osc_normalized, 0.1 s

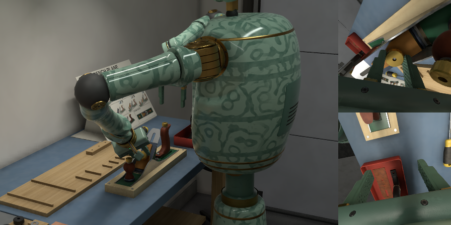R 374 -177 1073, 1 1 -100, 100 1 1, 80. L 345 114 968, -1 -72 -69, 78 43 -46, 31. Base. Camera -453 1501 1616, 43 -85 -30, -89 -45 0

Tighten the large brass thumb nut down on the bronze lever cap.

[0.000, 0.000, 0.000, 0.000, 0.000, 0.000, -0.45, 0.001, -0.003, 0.004, -0.002, -0.230, -0.238, 1.00, 0.000, 0.000, 0.000]
